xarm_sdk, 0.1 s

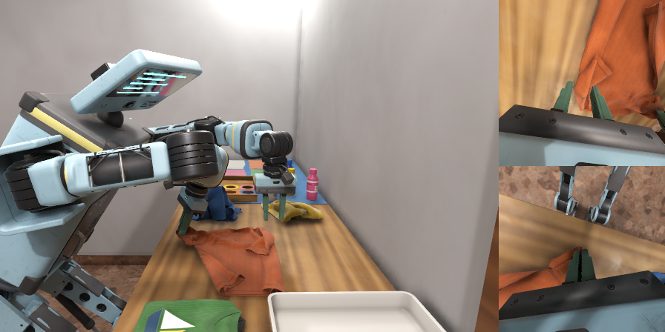R 332 16 39, -33 0 -94, -47 87 16, 3. L 604 -40 107, 0 0 -100, -100 -5 0, 33. Base. Camera 495 -943 455, 4 98 -22, 100 -4 2
right.set_servo_cartesian([331.9, 16.2, 38.6, 170.3, -17.0, -148.9])
right.set_gripper_position(22)
left.set_servo_cartesian([603.9, -40.3, 107.2, -179.9, 0.2, -87.0])
left.set_gripper_position(258)
base.move(0.0, 0.0, 0.0)

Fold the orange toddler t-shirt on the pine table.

right.set_servo_cartesian([331.9, 16.2, 38.6, 170.3, -17.0, -149.0])
right.set_gripper_position(21)
left.set_servo_cartesian([601.0, -54.8, 89.4, -179.9, 0.2, -87.9])
base.move(0.1, -0.1, 0.0)
